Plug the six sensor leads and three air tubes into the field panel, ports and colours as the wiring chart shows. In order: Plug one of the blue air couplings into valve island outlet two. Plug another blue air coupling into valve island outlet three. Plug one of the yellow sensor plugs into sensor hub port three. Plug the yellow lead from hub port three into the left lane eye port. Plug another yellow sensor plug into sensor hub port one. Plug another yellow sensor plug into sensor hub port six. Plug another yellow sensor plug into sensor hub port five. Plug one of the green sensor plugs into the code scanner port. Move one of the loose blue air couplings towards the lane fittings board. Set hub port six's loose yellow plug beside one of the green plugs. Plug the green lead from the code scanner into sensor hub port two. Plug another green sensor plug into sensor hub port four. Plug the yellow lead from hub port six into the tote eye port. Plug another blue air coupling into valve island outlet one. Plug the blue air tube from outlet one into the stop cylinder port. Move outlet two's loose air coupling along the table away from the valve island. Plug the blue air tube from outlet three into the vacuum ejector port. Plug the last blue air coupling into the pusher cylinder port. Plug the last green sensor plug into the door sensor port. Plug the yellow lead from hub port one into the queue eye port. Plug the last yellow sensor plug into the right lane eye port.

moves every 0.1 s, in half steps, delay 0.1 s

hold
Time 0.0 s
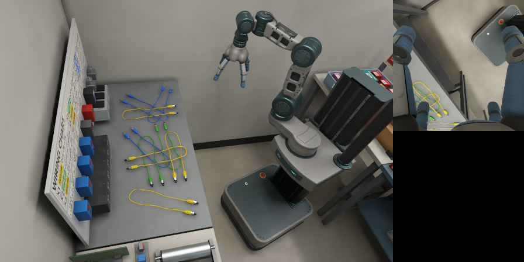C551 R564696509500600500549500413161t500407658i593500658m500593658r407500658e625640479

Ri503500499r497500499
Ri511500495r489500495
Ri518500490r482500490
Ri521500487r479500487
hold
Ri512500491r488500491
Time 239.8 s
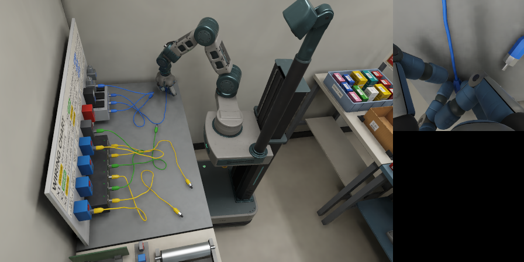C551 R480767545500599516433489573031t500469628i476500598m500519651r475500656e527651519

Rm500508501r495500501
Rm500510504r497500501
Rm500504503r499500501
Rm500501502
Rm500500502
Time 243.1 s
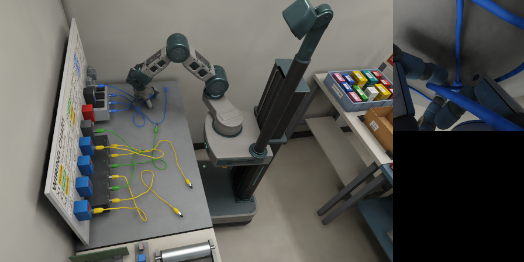C551 R457769528517590539460470586043t500469628i476500598m500531657r469500657e496661499

R500500498
hold
hold
R500500500m500495501r505500501
Rm500493499r507500500
Rm500488495r512500495
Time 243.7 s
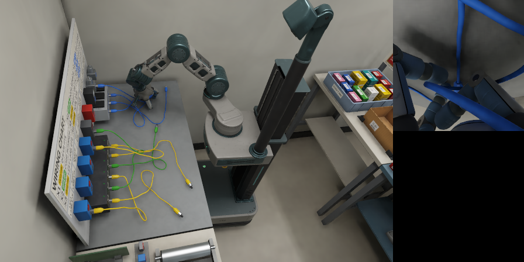C551 R457769528516591539460470586040t500469628i476500598m500528658r472500658e497662499

Rm500488495r512500495
Rm500488495r512500495
Rm500488494r512500494
hold
hold
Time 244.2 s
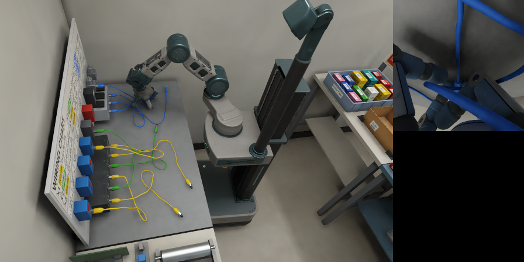C551 R457769528516591539460470586033t500469628i476500598m500521654r479500655e497662499

hold
R500484502m500490495
R502466506
R505450510
R509442511
R515438511
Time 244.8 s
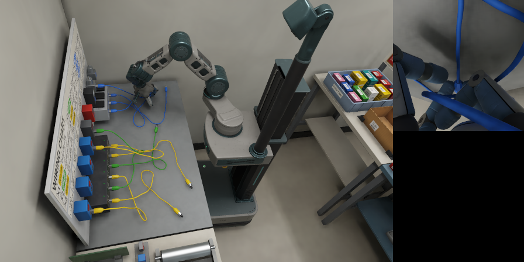C551 R457762529516591539459470586033t500469628i476500598m500521654r479500655e500658499

R523440510
R525448510
R523460510
R517478507
hold
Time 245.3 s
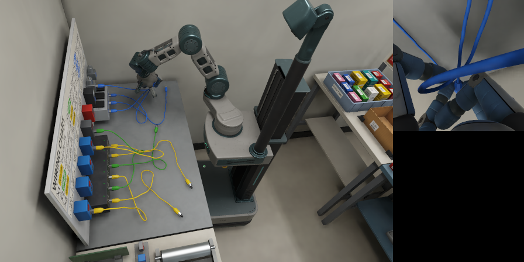C551 R463748532516591539459470586033t500469628i476500598m500521654r479500655e510651501

hold
hold
hold
R522498494
R543498487500496500500
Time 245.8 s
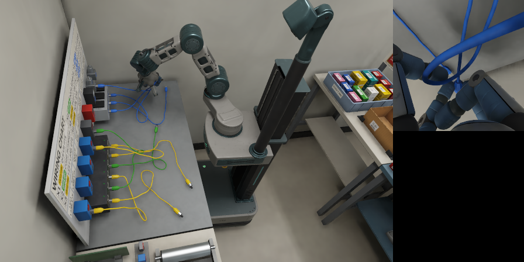C551 R463747532516591539460470586033t500469628i476500598m500521654r479500655e510650501

R559496484498492500500
R561496482494486498500
R559496478492480497500
R556494474490474497500
R554492468488468497500
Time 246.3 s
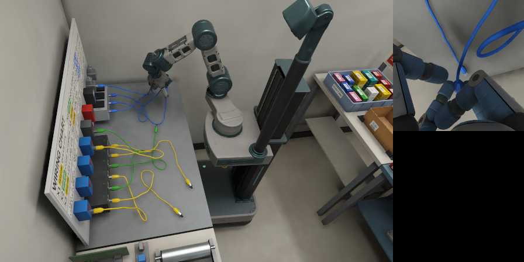C551 R477746528513592538450473582033t500469628i476500598m500521654r479500655e525645502

R550490466488466497500
R543488461488464497500
R535488455488464497500
R527486450490464497500
R516486449490464497500
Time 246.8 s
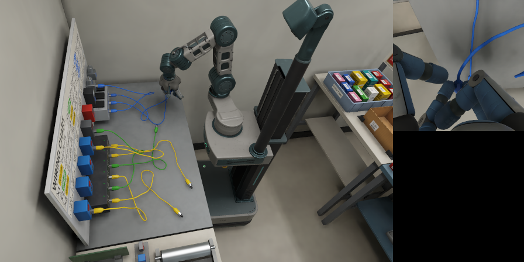C551 R491743516502595530424482562033t500469628i476500598m500521654r479500655e547640506

R506486447490464499500
R501484450492464501500
R495484450494462500500
R489484453494462500500
R483484455494464500500
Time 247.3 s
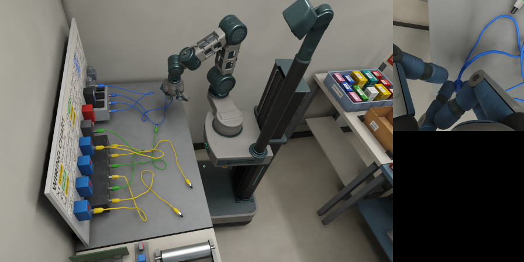C551 R491740503494597524408485536033t500469628i476500598m500521654r479500655e553640508

R477484459494464502500
R471484464494462504500
R468484466496462504500
R464486470496462504500
R458486477498464504500
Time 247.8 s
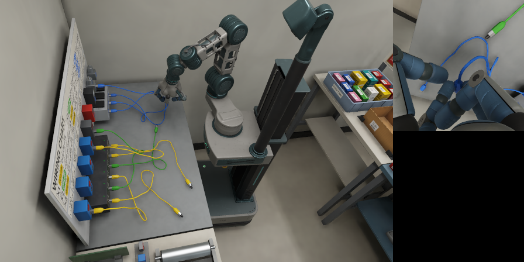C551 R485735492484598516401484502033t500469628i476500598m500521654r479500655e553640509

R457486481498464506500
R455486483499462508500
R453488487499462508500
R453488491501464508500
R449488494503464510500
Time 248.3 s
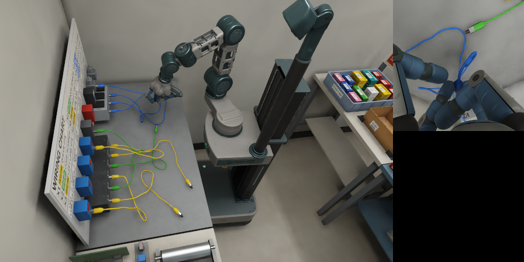C551 R473732487475597507408479468033t500469628i476500598m500521654r479500655e550640507

R450490496503464510500
R450490497503464510500
R448490498503464510500
R448490496503464512500
R448490496503464512500
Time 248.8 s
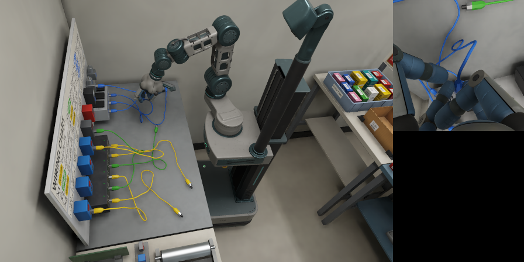C551 R457728485465594499428473436033t500469628i476500598m500521654r479500655e543640504

R448490496505468512500
R446492496505472510500
R441492494503478508500
R437490492502486506500
R425490487502494504500e443516490
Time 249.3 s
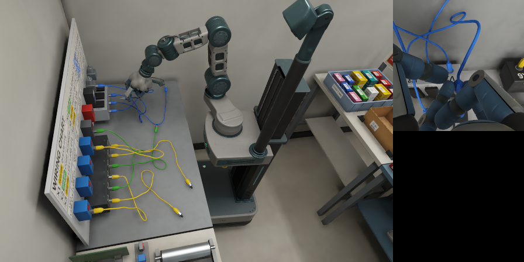C551 R443726484459591492449470420033t500469628i476500598m500521654r479500655e535641503

R415492484500498504500
R417496484
R425498485
R449500490
R476500496
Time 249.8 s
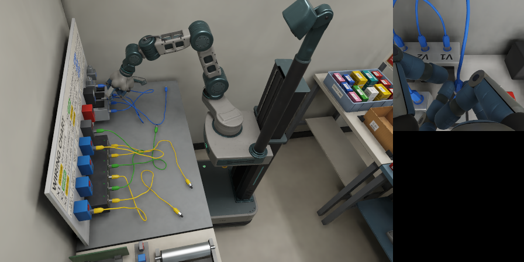C551 R422725480458590491452470418033t500469628i476500598m500521654r479500655e517646499

R492498499
R498498498
hold
hold
hold
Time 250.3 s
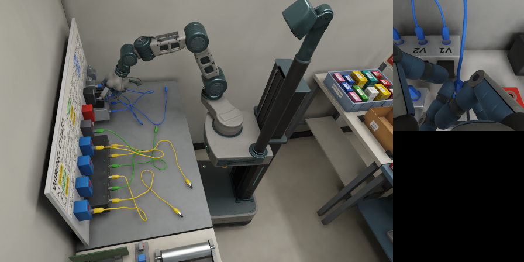C551 R419725479458590491452469418033t500469628i476500598m500521654r479500655e515646498

hold
R496500500500498500500
R492500501500498502500
R492500499500498502500
R494500498
R494500498
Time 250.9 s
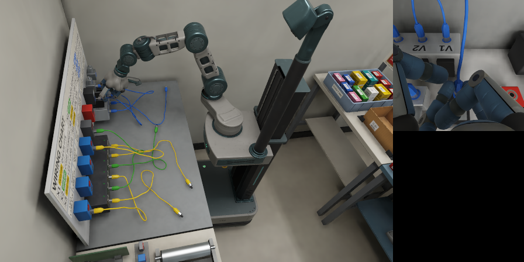C551 R417725479457590491453469417033t500469628i476500598m500521654r479500655e514647498

R494500498
R496500498
hold
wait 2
R494500498
R488500497
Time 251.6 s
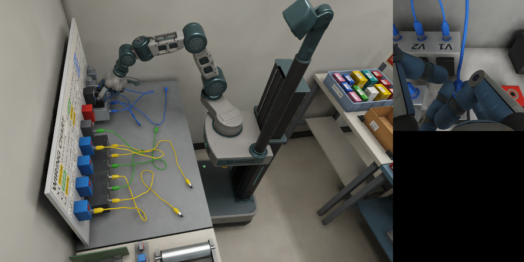C551 R416725479457590491453469417033t500469628i476500598m500521654r479500655e513647498

R486500497
R486502497
R486502497
R482502495
R480500495
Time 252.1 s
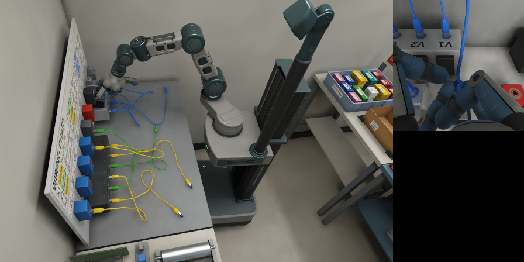C551 R414725479457590491453469417032t500469628i476500598m500520654r479500654e511648497

R480500495
hold
hold
R492500499
R498500500
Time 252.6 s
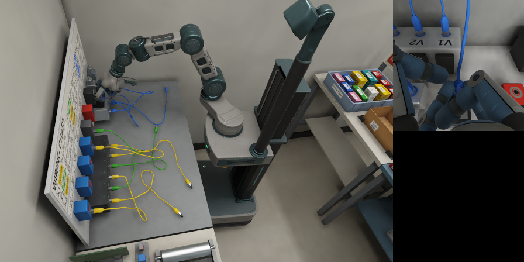C551 R413725478457590491453469417032t500469628i476500598m500520654r480500654e509648497

R500500500
hold
hold
Rm500505499r495500499
hold
Rm500505499r495500499
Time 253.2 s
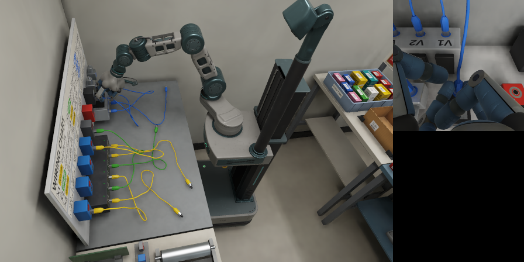C551 R413725478457590491453469417035t500469628i476500598m500523654r477500654e510648497

Rm500505499r495500499
R500500500500500498500m500507501r493500501
Rm500504503r496500503
Rm500500502r500500502
Rm500499502r501500502
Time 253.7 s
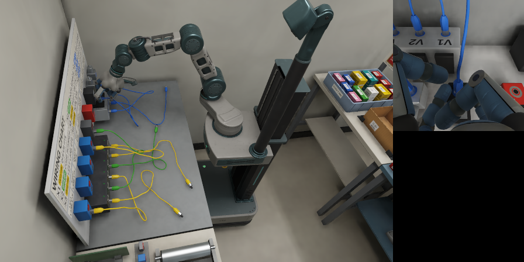C551 R413725478457590491453469417043t500469628i476500598m500530654r470500654e510648497

Rm500500502r500500502
Rm500501502
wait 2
R520486505500504500500
R545476513498512498500
R568474529498522494500
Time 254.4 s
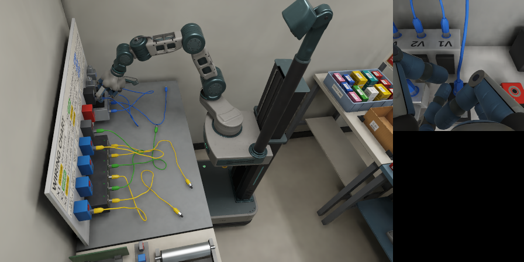C551 R416723479457590492451469418043t500469628i476500598m500530657r470500657e511647497

R579482547497532490500
R578494557497540488500
R577504565497546488500
R573512567499550488500
R571516569499552488500
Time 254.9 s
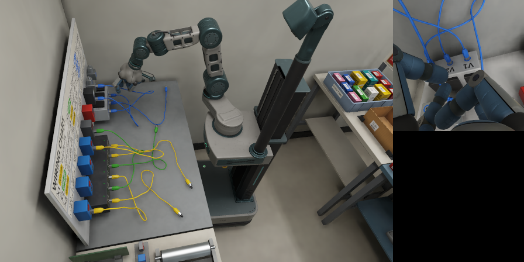C551 R439721495465593504421473445043t500469628i476500598m500530657r470500657e530642502

R569520567499552490500
R569524569501552492500
R567528569504550494500
R563534568504550496500
R559544566504552498500
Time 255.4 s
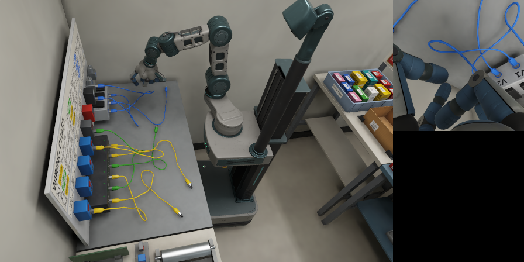C551 R457728514476595519403478488043t500469628i476500598m500530657r470500657e539640505

R557550564506552500500
R554556560508550499500
R554560558508550501500e489508509
R554564558508548503500
R554564556508546505500
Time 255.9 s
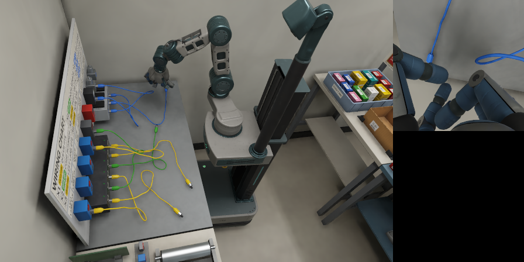C551 R473744532488593534409476533043t500469628i476500598m500530657r470500657e538642507

R545560547508538505500
R539550537508530503500
R528530526506522504500
R513516513502512502500
R504506504
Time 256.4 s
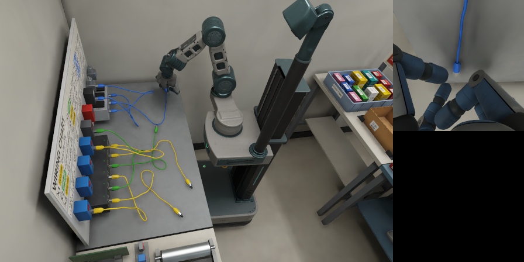C551 R481755541494591542420470553043t500469628i476500598m500530657r470500657e533644507

hold
R500498500502500500500
hold
R500500500500500500500
R500504500
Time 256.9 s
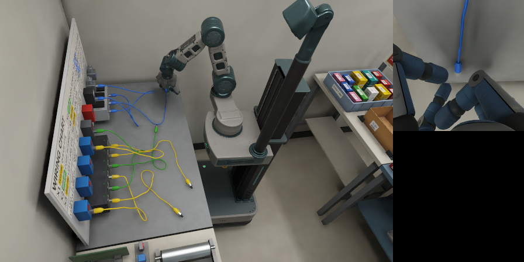C551 R481755541494590542421470553043t500469628i476500598m500530657r470500657e532644507

R498520506500504500500
R497536510500506500500
R497548514500506500500
R499550514498506500500
R499540508
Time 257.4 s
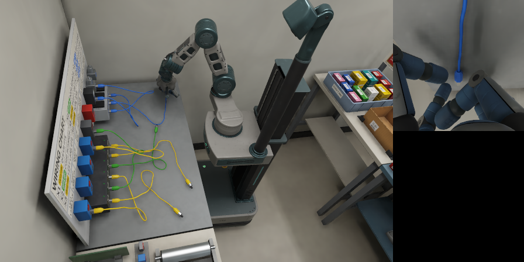C551 R481763544496591542423471557043t500469628i476500598m500530657r470500657e525647508

R498524504
R500514502
hold
R500504500
hold
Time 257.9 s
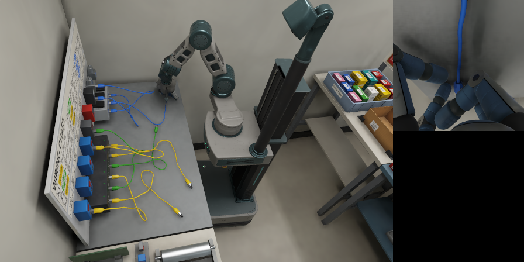C551 R481769545496591542424471558043t500469628i476500598m500530657r470500657e520650509

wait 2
Rm500495501r505500501
Rm500491498r508500499
Rm500495501r512500495
R502502500500500500500m500491498r512500495
Rm500488495r512500495
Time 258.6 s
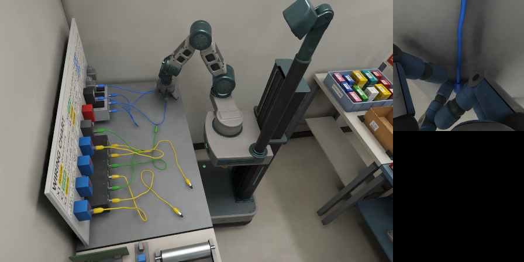C551 R481769545496591542424470557038t500469628i476500598m500525657r478500655e520650509

Rr512500494
Rr512500494
Rm500489495
Rr510500495
Rm500488495r508500496
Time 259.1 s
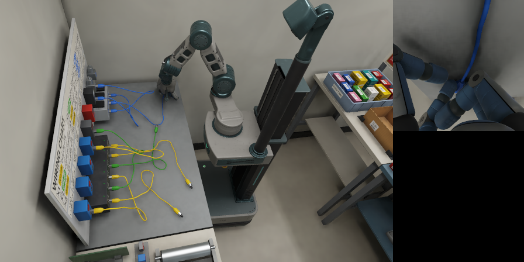C551 R481769545496591542424470557037t500469628i476500598m500525657r484500653e520650509

hold
hold
Rm500499498r495500499
Rm500504499
Rm500505499r495500499
Rm500506500r495500499
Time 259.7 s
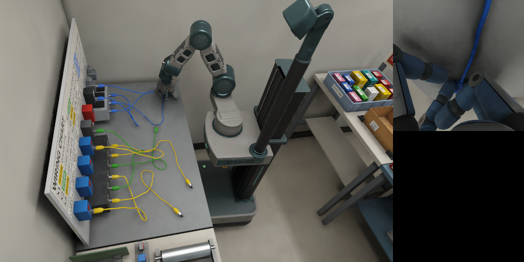C551 R481769544496591542424470557038t500469628i476500598m500526656r480500652e520650509

Rm500504501r495500499
Rm500501501r490500503
Rr494500503
Rr499500502
Rr501500502
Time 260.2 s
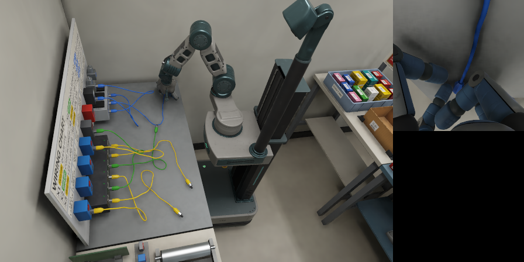C551 R481769545496591542424470557043t500469628i476500598m500531657r471500654e520650509

Rr500500502
Rr499500502
Rr498500502
R500500500500502500500
R496498498500514500500
R492498499500524500500
R490498499502528500500
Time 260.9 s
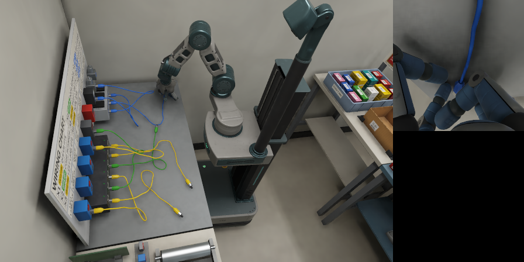C551 R480769544500591542429471564043t500469628i476500598m500531657r469500657e518650508

R494498500502528500500
R496500500502518500500
hold
hold
R500498500500500500500
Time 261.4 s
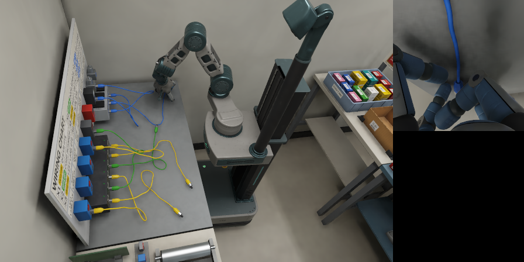C551 R480768544506590542439470573043t500469628i476500598m500531657r469500657e514651508

hold
Rm500495501r505500501
Rm500493500r509500499
Rm500488495r512500495
Rm500488495r512500495
Rm500488495r512500494
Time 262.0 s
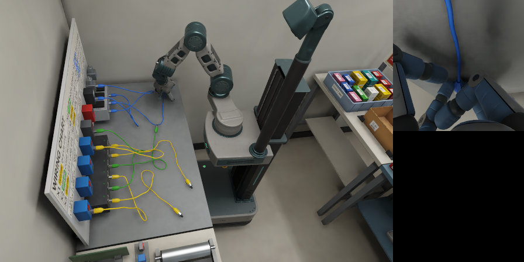C551 R480768544506590542439470573035t500469628i476500598m500522655r479500655e514651508

Rm500488494r512500494
hold
hold
hold
hold
R496480498498498500500m500489495
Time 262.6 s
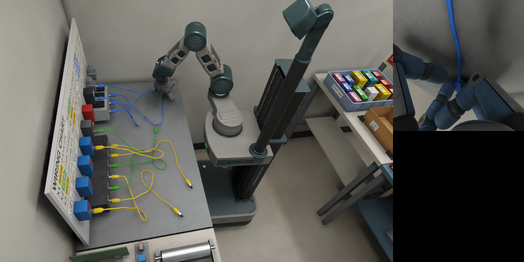C551 R480768544506590542439470573034t500469628i476500598m500521655r480500654e514651508

R494460496498494500500
R488452495496486498500
R481452491494478496500
R473456490492472497500
R471460488492468497500
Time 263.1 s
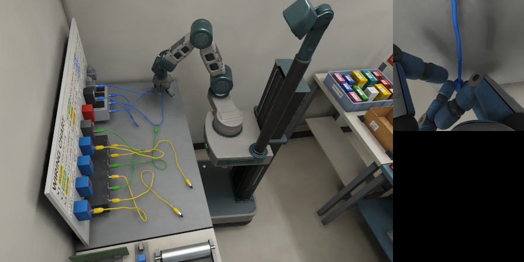C551 R476758543502592539429473566034t500469628i476500598m500521655r480500654e523646508

R467464488492466497500
R463468487492464497500
R461472487492464497500
R461474487492464497500
R461476487492464499500
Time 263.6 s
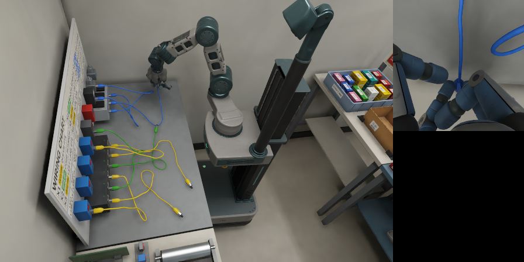C551 R467750539494595532412480543034t500469628i476500598m500521655r480500654e527645509

R461476487494464500500
R461474487494464500500
R459474487494462502500
R459476489496462502500
R461476489496464502500
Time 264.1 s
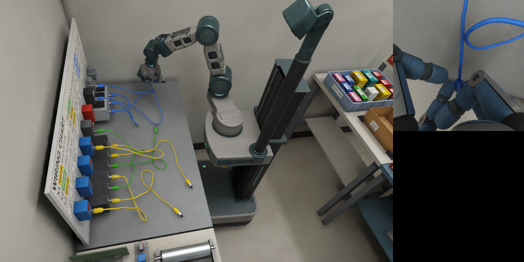C551 R455742535484596522402482508034t500469628i476500598m500521655r480500654e527644510

R459476487496464504500
R457476489496462504500
R457478489498462504500
R457478489498464506500e493510511
R457478489498464506500e493510513
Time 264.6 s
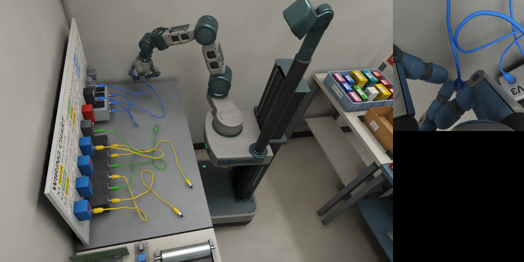C551 R445736532476596513405479478034t500469628i476500598m500521655r480500654e525645511

R459478491500464506500
R457478489501464508500
R455478489501464508500
R457478491501464510500
R455480491503464510500
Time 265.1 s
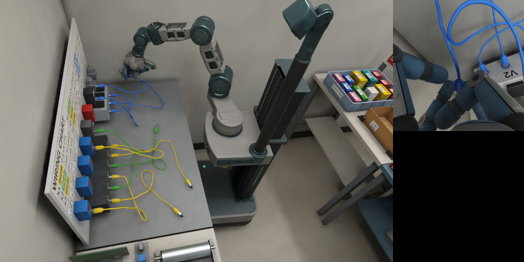C551 R433730529468595503419474447034t500469628i476500598m500521655r480500654e521647514

R455482489503464510500
R453482489503464512500
R451486491503468512500
R449488492503472510500
R447492490503478508500
